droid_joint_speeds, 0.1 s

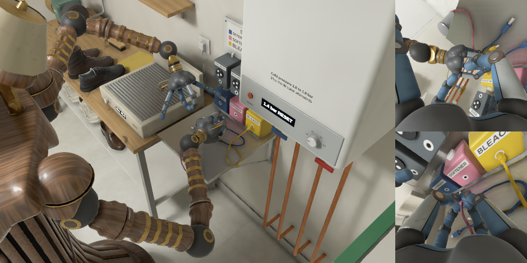R joints 26 47 -87 103 -5 -49 -122, 786 174 937, 80 50 -33, -29 -15 -94, 2, tips 0 -11 175, 11 -3 181, 10 11 175, -15 6 178. L joints 63 103 -106 104 -37 49 107, 665 209 1039, 3 -69 -72, -2 72 -69, 28, tips 0 24 162, 146 0 158, 0 -24 163, -146 0 157. Torso joints 308. Base. Camera 143 -917 2115, 31 64 -70, 88 -47 -4

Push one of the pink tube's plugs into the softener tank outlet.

[-0.31, 0.13, 0.07, -0.42, -0.17, -0.07, -0.01, 1.00, 0.000, 0.000, 0.000, 0.000, 0.000, 0.000, 0.000, 0.000, 0.000, 0.000, 0.000, 0.000, -0.32, 0.44, -0.12, -0.06, -0.28, 0.35, -0.05, 0.86, 0.000, 0.000, 0.000, 0.000, 0.000, 0.000, 0.000, 0.000, 0.000, 0.000, 0.000, 0.000, -0.001, 0.000, 0.000, 0.00]
